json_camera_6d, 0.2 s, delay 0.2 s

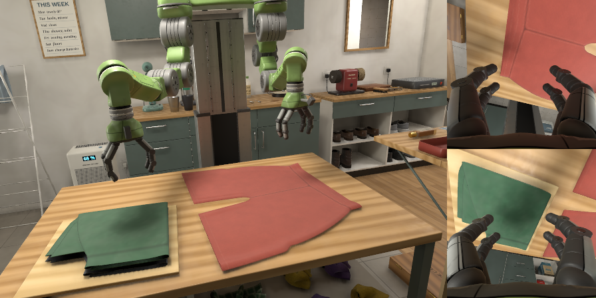R -258 60 842, 7 95 31, 88 -21 43, 87, tips 18 -55 147, 18 49 147, -18 49 147, -18 -49 147. L 263 -63 1106, 7 95 31, -88 21 -43, 88, tips 18 55 147, 18 -49 147, -18 -49 147, -18 49 147. Base. Camera 488, -7 -95 -31
{"right": {"position": [-0.258, 0.060, 0.842], "rotation": [-0.474, -0.243, 0.847, 0.878, -0.206, 0.432], "gripper": 0.087, "thumb": [0.018, -0.055, 0.147], "index": [0.018, 0.049, 0.147], "middle": [-0.018, 0.049, 0.147], "ring": [-0.018, -0.049, 0.147]}, "left": {"position": [0.263, -0.063, 1.106], "rotation": [0.477, 0.245, -0.844, -0.876, 0.208, -0.435], "gripper": 0.088, "thumb": [0.018, 0.055, 0.147], "index": [0.018, -0.049, 0.147], "middle": [-0.018, -0.049, 0.147], "ring": [-0.018, 0.049, 0.147]}, "base": [0.000, 0.000, 0.000]}

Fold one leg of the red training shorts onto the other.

{"right": {"position": [-0.212, 0.071, 0.836], "rotation": [-0.676, -0.189, 0.712, 0.734, -0.261, 0.627], "gripper": 0.059, "thumb": [0.018, -0.041, 0.147], "index": [0.018, 0.031, 0.147], "middle": [-0.018, 0.031, 0.147], "ring": [-0.018, -0.031, 0.147]}, "left": {"position": [0.277, -0.046, 1.089], "rotation": [0.673, 0.188, -0.715, -0.737, 0.257, -0.626], "gripper": 0.058, "thumb": [0.018, 0.041, 0.147], "index": [0.018, -0.031, 0.147], "middle": [-0.018, -0.031, 0.147], "ring": [-0.018, 0.031, 0.147]}, "base": [0.000, 0.000, 0.000]}
